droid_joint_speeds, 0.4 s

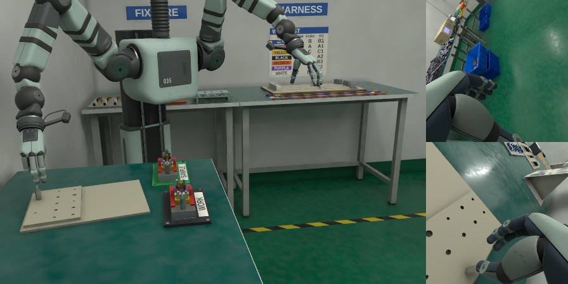R joints 158 39 -62 114 -28 6 -39, 326 -566 79, 0 0 -100, 91 -41 0, 25, tips 13 20 105, 20 58 106, 5 58 105, -8 34 55. L joints 157 -14 -38 121 -40 -6 -5, 481 288 236, 0 0 -100, -100 0 0, 81, tips 13 10 103, 18 -89 104, 3 -89 105, -11 -90 102. Torso joints 688. Base. Camera 1299 -836 416, -73 63 -27, 66 75 -3

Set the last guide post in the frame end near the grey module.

[-0.16, 0.04, -0.11, -0.05, -0.24, 0.04, -0.02, 0.69, 0.000, 0.000, 0.000, 0.000, 0.000, 0.000, 0.000, 0.000, 0.000, 0.000, 0.000, 0.000, 0.00, 0.00, 0.00, 0.00, 0.00, 0.00, 0.00, 0.00, 0.000, 0.000, 0.000, 0.000, 0.000, 0.000, 0.000, 0.000, 0.000, 0.000, 0.000, 0.000, 0.000, 0.000, 0.000, 0.000]
